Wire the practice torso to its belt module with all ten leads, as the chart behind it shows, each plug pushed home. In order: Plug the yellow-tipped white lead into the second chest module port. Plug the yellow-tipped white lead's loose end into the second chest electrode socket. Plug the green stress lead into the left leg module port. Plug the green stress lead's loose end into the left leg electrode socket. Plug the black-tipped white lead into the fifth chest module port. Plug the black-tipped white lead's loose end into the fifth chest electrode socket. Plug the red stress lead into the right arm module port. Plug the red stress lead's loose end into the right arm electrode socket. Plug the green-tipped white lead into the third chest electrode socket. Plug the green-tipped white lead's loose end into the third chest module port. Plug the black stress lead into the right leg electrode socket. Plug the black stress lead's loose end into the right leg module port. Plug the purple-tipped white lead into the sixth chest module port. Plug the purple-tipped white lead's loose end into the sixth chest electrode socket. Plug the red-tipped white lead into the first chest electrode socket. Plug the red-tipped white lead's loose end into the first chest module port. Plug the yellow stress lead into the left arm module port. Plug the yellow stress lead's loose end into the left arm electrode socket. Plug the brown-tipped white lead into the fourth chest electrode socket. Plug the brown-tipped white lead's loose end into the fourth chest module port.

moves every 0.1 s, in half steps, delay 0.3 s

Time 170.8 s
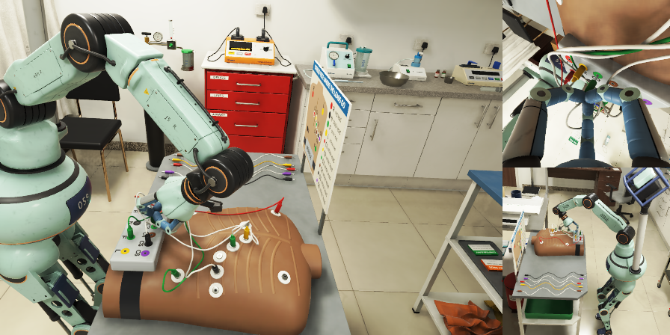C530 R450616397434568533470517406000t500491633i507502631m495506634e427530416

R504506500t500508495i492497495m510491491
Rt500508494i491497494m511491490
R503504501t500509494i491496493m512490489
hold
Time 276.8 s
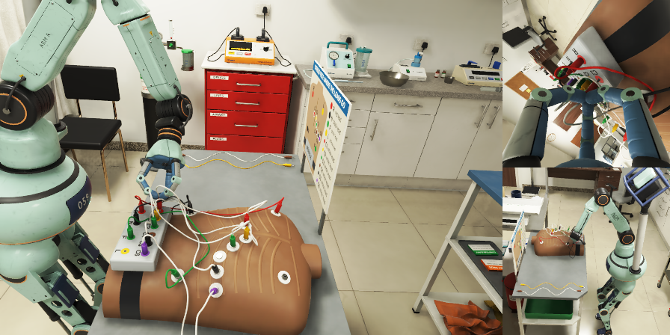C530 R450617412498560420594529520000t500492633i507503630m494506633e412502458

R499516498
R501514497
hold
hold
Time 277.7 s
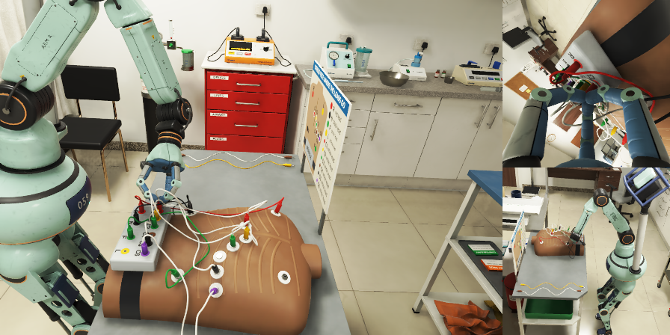C530 R450619411498560420594529520000t500492633i507503630m494506633e414503458

R507466519502500499500t500495500m493503501
R517458534505504497500m498501501
R529460550507508493500
R545470569512512488500
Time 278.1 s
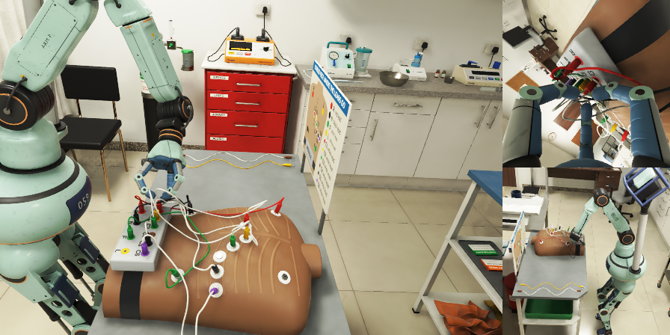C530 R451616413498560420594529520023t500480633i517510632m483510632e413502459

R556480579516518483500
R559488581521522480500
R560494583523522476500
R560500583525524475500
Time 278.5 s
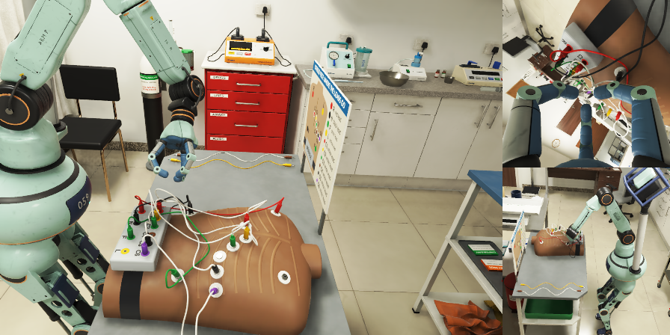C530 R458609426497566425597521515025t500479632i518510633m482510633e408499462

R563504583526526474500
R564508580527528472500
R561510580529530470500
R561512580530530469500
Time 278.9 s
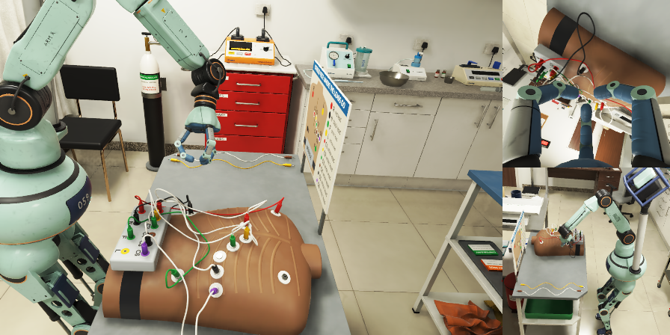C530 R472608445497578438600502498025t500479632i518510633m482510633e410501466

R563514579529530468500
R564518580531530467500
R561520580532530468500
R561522580530530469500
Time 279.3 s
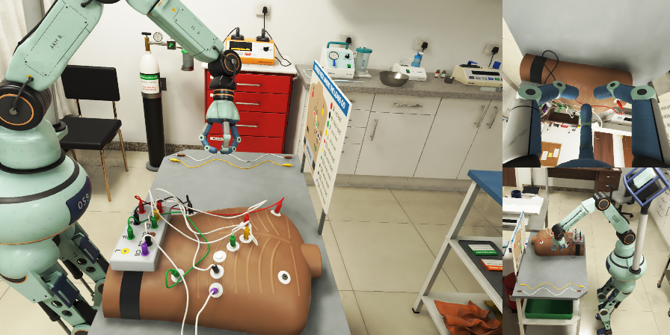C530 R486610463504589455595483475025t500479632i518510633m482510633e414504469

R562524577530530469500
R562528577530530469500
R560530578529528470500
R560532578526526470500
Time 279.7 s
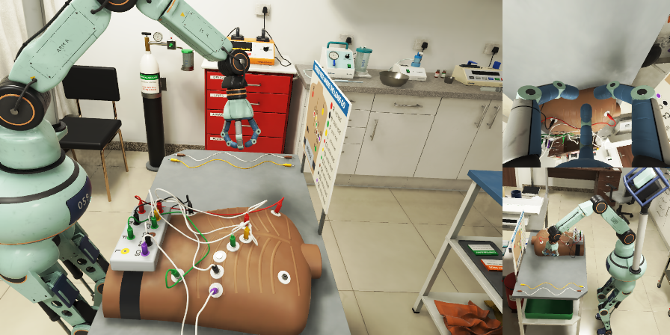C530 R500614482517595474581471449025t500479632i518510633m482510633e418509473

R562536577527526472500
R561540575524524474500
R560544574523522476500
R559550572520518478500
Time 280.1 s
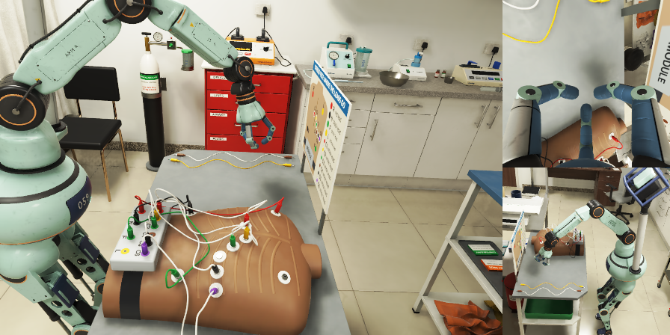C530 R513620499533594488561469427025t500479632i518510633m482510633e423516478

R556554564516516481500
R549558557510510486500
R542556545506504494500
R534552533
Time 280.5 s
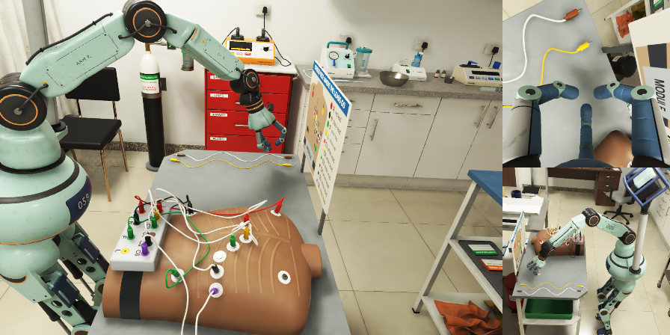C530 R527630516546589496544473414025t500479632i518510633m482510633e430527485

R527548521
R518540510
R510532505
R506516501
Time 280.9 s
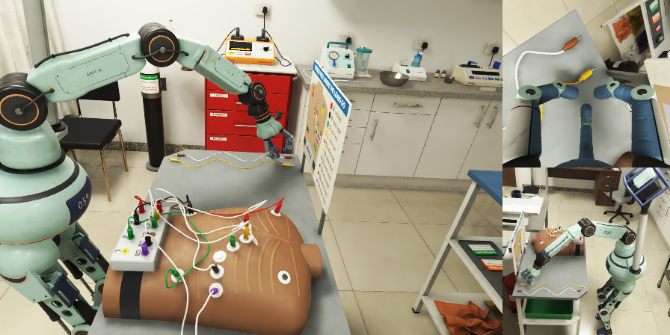C530 R535641525549587497540475412025t500479632i518510633m482510633e436544491

hold
hold
hold
hold
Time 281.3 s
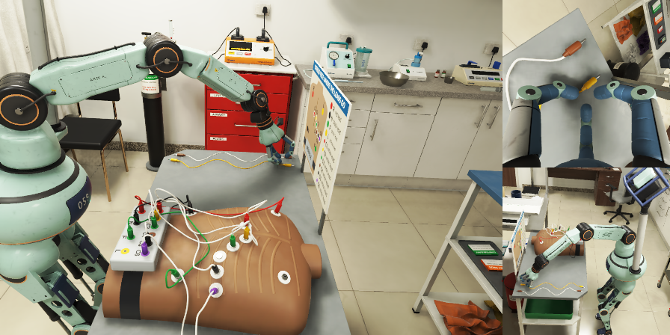C530 R537646526550587498540475412025t500479632i518510633m482510633e438551493

R509508499
R516516499502502499500
R518522498
R513520499
R508520497
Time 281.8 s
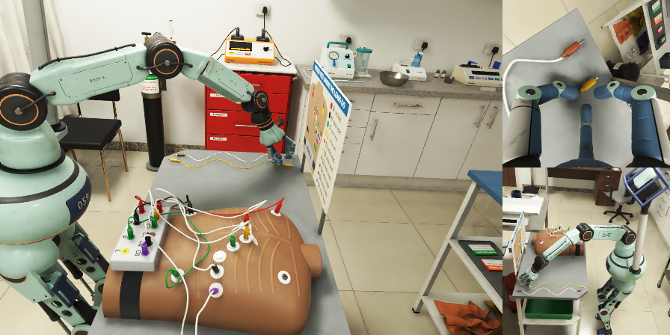C530 R539648526550587498540475412025t500479632i518510633m482510633e438552493

R504516500499500498500
R503510501
hold
hold
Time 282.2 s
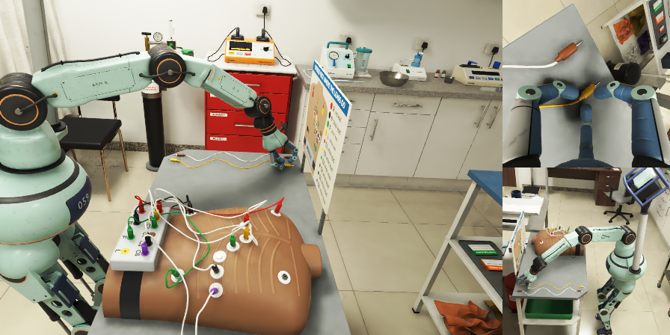C530 R541652526550587498539475411025t500479632i518510633m482510633e440559493

R500506500t500505501i496498500m504497500
R499506498
R499508498i496497500m504497500
R501508497t500504500i496497500m504497500
R501510497t500504500i496497500m504497500
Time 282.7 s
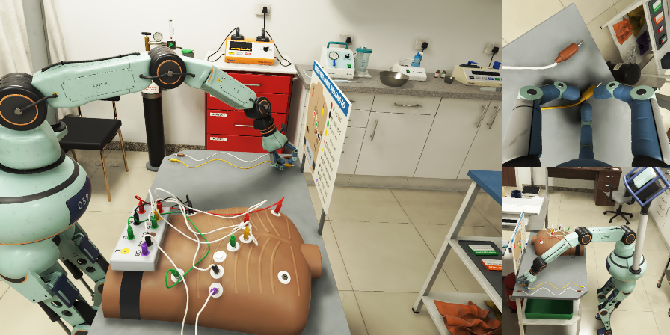C530 R541652526550586498539475411020t500482632i516509633m485509632e440560493

Rt500504500i495498500m504498500
R502510499t500504500i499501500m504498500
Rt500499500m501500500
Rt500502498i496498498m504498497
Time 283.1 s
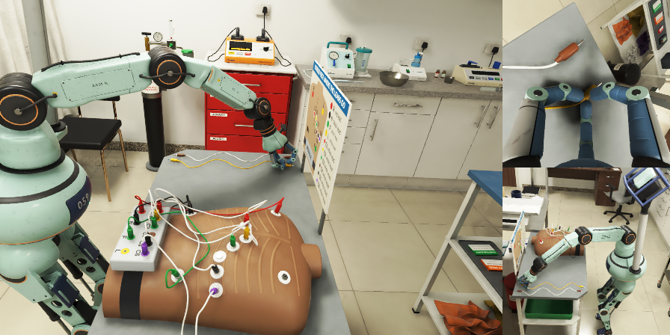C530 R541653526551586498539475411010t500488632i513507632m489506633e440559493

R501510497t500503498i494497497m505496496
hold
Rm505497497
hold
R500500500
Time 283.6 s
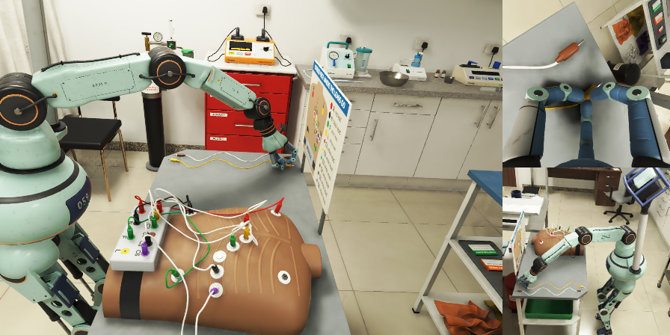C530 R541653526551586498539475411009t500488632i513507632m490506633e440560493

R500492500
R503482501499500498500
R501476502t500503498i497499500m505497497
R498476501t500504498i497498499m505496496
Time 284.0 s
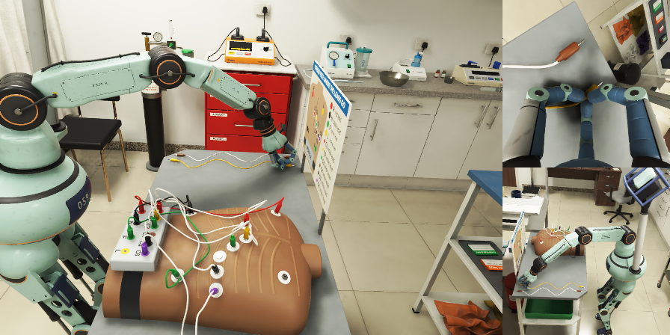C530 R541652526550586497539475411005t500489632i509505630m492505632e440559493

R500476500t500505497i496498498m506496495
R500480500t500505497m507495495
R500488500t500503498i499500500m504496497
R500494500m505495497
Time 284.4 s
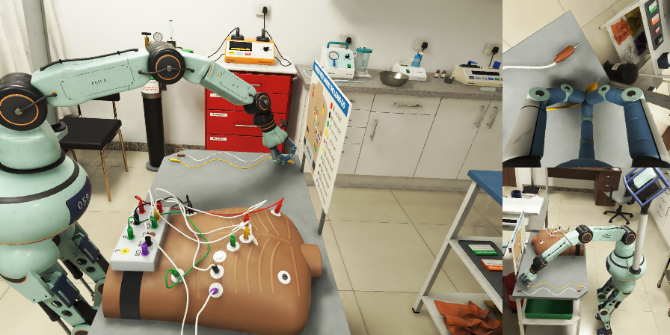C530 R541648526551586497539474411002t500490632i507504629m493506632e439556493

Rt500504498i497499499m506495496
Rt500505497i496498498m507494495
Rm507494494
Rt500506497
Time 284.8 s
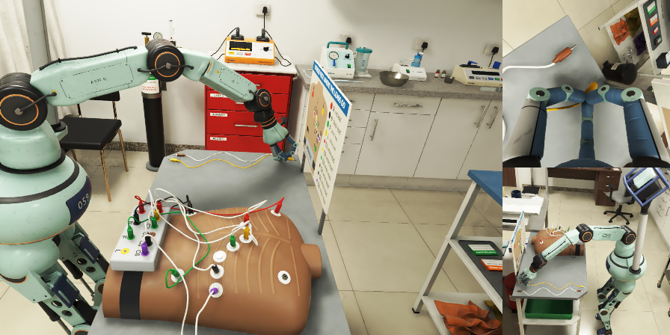C530 R541645526551586497538474411002t500490632i507504630m493506632e439554493

hold
hold
R497480495
R491460489
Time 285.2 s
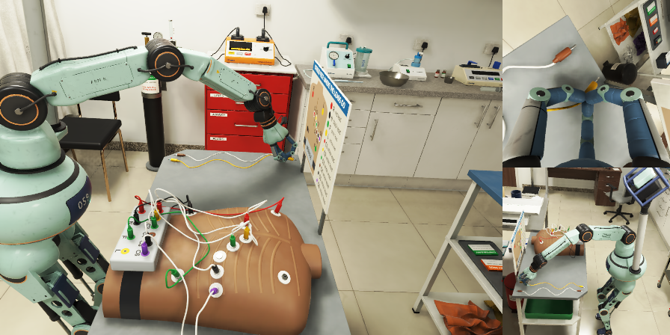C530 R541645526551586497539474411001t500491632i507503630m493506633e439554493

R483446476504504502500t500506496i495498497m508493493
R473442460509510504500
R464438442514518503500
R455442431519526505500t500507495i494497496m509492492
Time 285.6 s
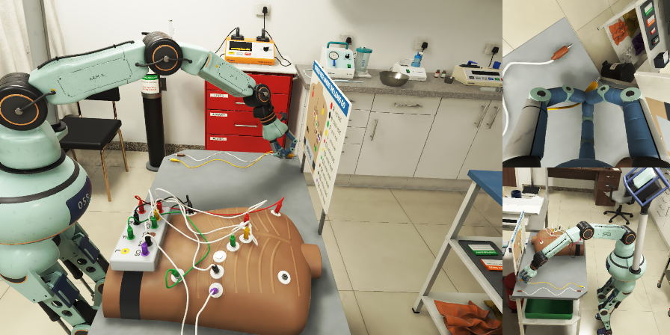C530 R540639524551586497538474411001t500491632i507503630m494507633e438550492

R448446424523532507500t500508495i493496495m510491491
R447450418527534509500m511491491
R447458418530536510500
R446462416531540509500i492496494
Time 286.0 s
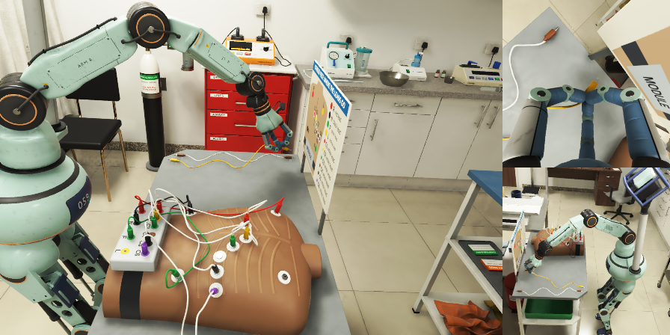C530 R531626511549587501524487404001t500491632i506503630m493507633e432530484

R448466419531540509500
R446468420531540509500
R449474426531540509500
R452476426531540509500
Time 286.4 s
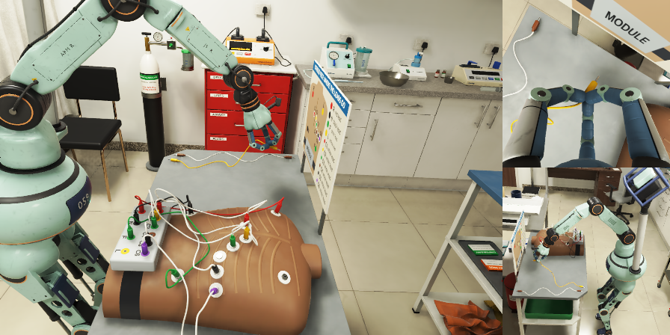C530 R519617493545589508497510401001t500491633i506503630m494507633e423513471

R455478427532540511500
R453478428532540511500
R454480430531540509500i494497496m509492492
R454480430531540509500t500507496m508492493
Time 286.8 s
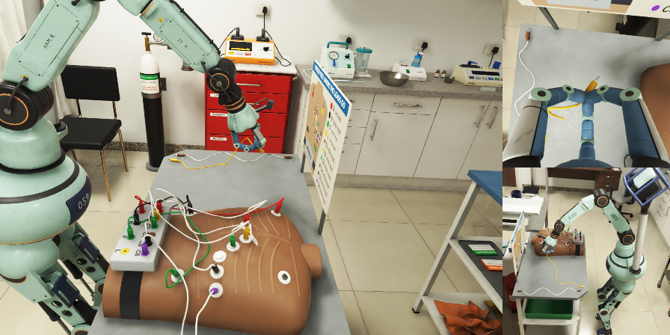C530 R508611477544588516466532412001t500491633i506503630m494507633e414503461

R452482431531540509500t500506496i495498497
R452484431531540509500t500507495
R454484430531540509500t500506496
R454484430531540509500
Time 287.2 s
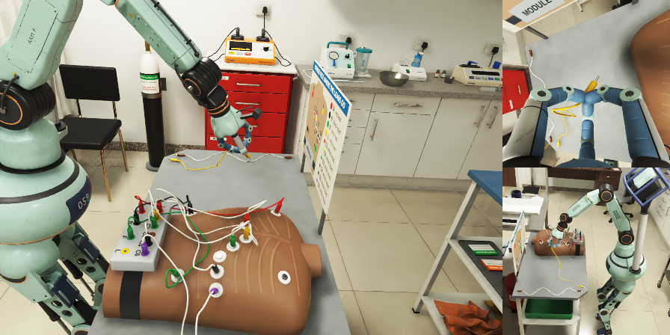C530 R498607461544586524440548436001t500491633i506503631m494507633e405497453

R454486430531540509500
R453488428531540509500t500507495i494497496m509492492
R451488429530540507500t500508495i493497495m510491491
R450486427530540507500t500507495i494497496m509492492
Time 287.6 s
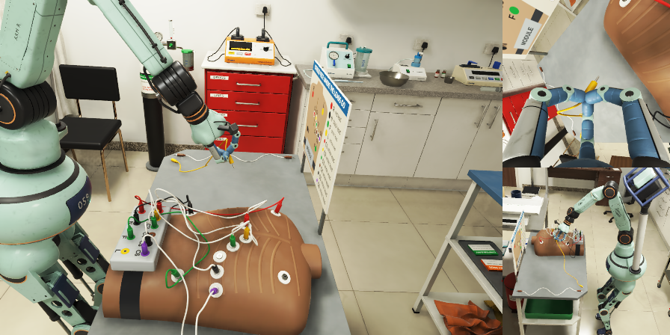C530 R487603446548582531422556471001t500491633i506503631m494507634e397493446

R451488424531540509500t500506496i495498497m508492493
R449488421531540509500t500507495i494497496m509492492
R445488419531540509500t500508495i493496495m510491491
R443488415531538509500t500509494i492496494m511490490
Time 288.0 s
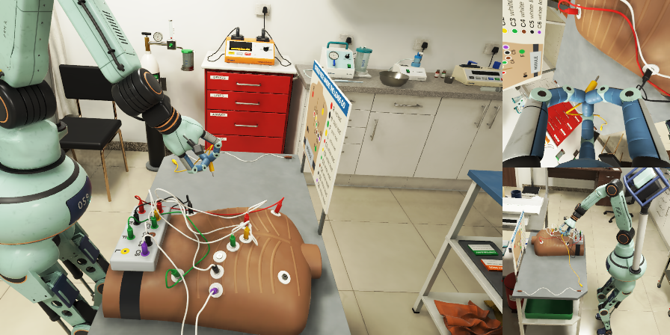C530 R477600430554577534416554509001t500491633i506503631m494507634e391491441

R442490414530538507500
R441492412529536508500
R441494412526534508500
R443498411523530507500
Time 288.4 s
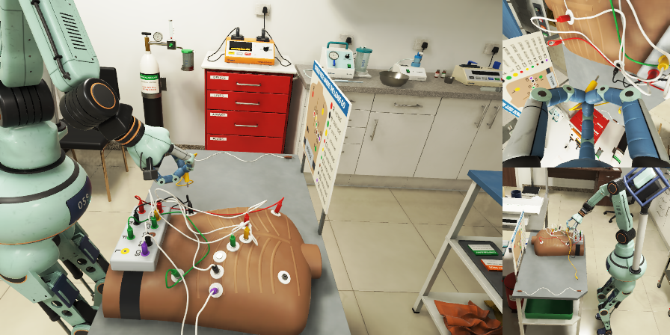C530 R464597411560572535422542546000t500491633i506503631m494507634e386490435

R444504413519524505500
R446512416517520504500
R454528430
R465544447501502502500
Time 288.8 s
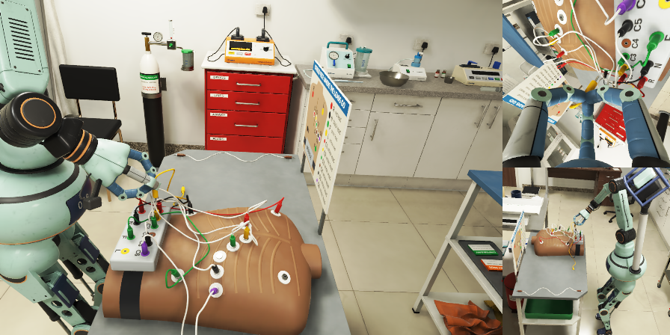C530 R451596392565568533435528571000t500491633i506503631m494507634e383491427

R478554469t500508495i493497495m510491491
R492554486t500507496i495497497m508492493
R498542497
R500530500i494497496
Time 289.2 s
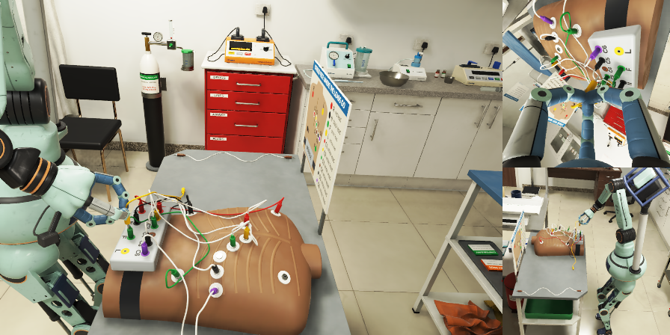C530 R442603378567567533440522577000t500491633i506503631m494507634e382496414

R500518500m509492492
hold
hold
hold
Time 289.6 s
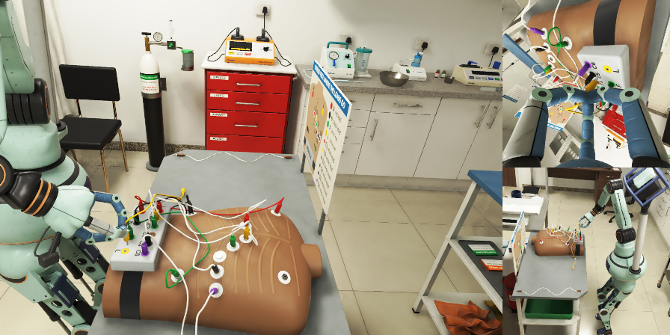C530 R441611377567567533440522576000t500492633i506503631m494507634e384500407

hold
hold
hold
R497504499501500502500
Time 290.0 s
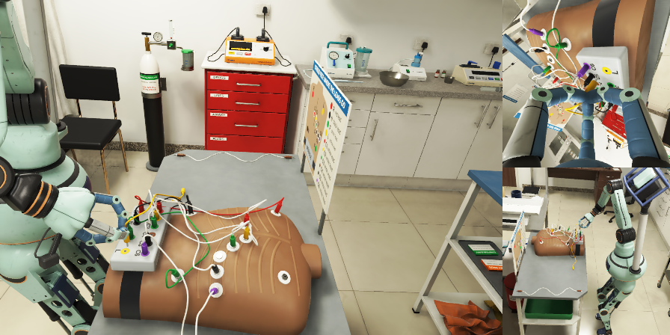C530 R441612377567567533440523576000t500492633i506503631m494507634e384501407

R494506499504500502500
R493506497504500502500
R495506496
R495506496502500503500
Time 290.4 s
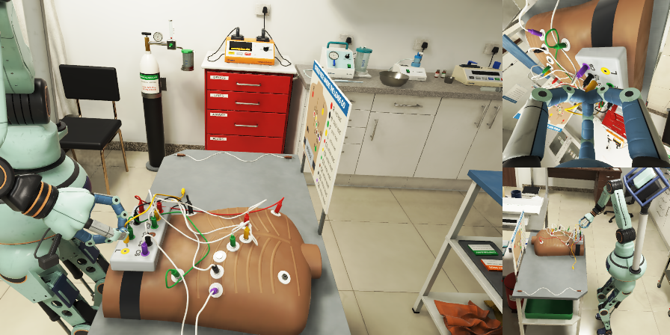C530 R441612377566567533439522577000t500492633i506503631m494507634e384501407

R495504496
R495504496504500502500
R496506498
R499506503
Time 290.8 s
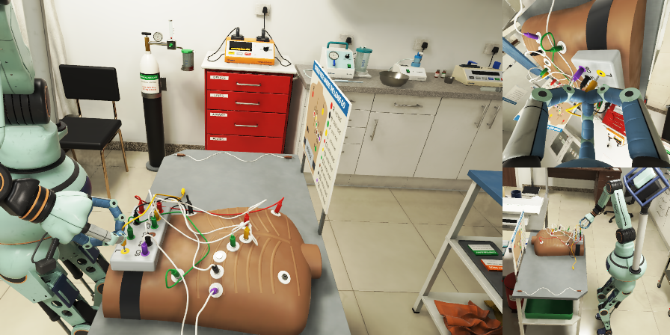C530 R440614376565568535439519577000t500492633i506503631m494507634e385502405

R501504506
R503502505
R503502505
R503504505
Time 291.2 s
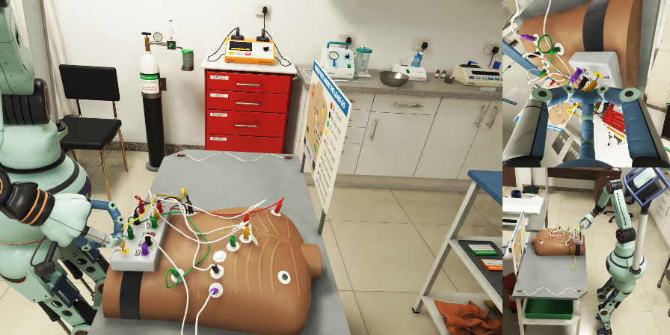C530 R439615376564568536439517577000t500492633i506503631m494507634e385503404

R505504504
hold
R502504503t500508494i493497495m510491491
R501506502i492496494m511491490
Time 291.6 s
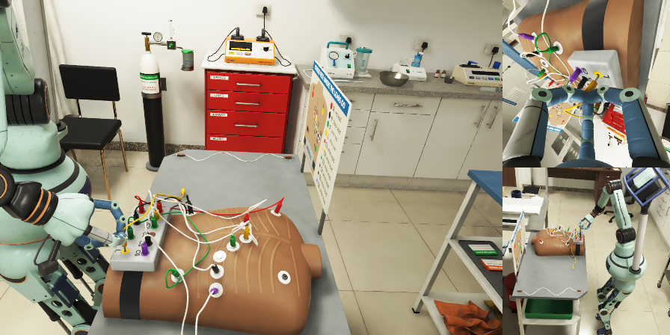C530 R440615377564568536439517577000t500492633i506503631m494507634e385503404

R500506500t500509493i491495493m512490489
R499508498
R499510498
R499510498
